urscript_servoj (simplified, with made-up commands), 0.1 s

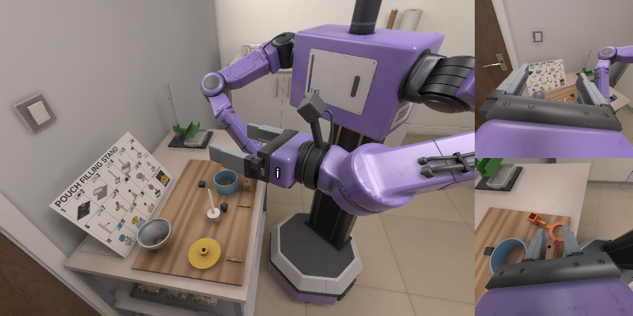R joints 72 27 63 107 28 145 149, 267 -210 114, -37 -72 -59, -89 45 0, 34. L joints 129 54 44 107 47 -41 67, 545 81 488, 27 -96 -7, -96 -26 -14, 94. Torso joints 833. Base. Camera 733 351 710, -45 -65 -62, -79 61 -6
right: servoj([1.2587, 0.4628, 1.0926, 1.8638, 0.4855, 2.5342, 2.6011])
right: rq_move(162)
left: servoj([2.2437, 0.9479, 0.7679, 1.8662, 0.8250, -0.7194, 1.1695])
left: rq_move(0)
set_torso([0.833])
set_base([0.000, 0.000, 0.0000])

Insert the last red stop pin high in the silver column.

right: servoj([1.2353, 0.4506, 1.0886, 1.8352, 0.4735, 2.5207, 2.6093])
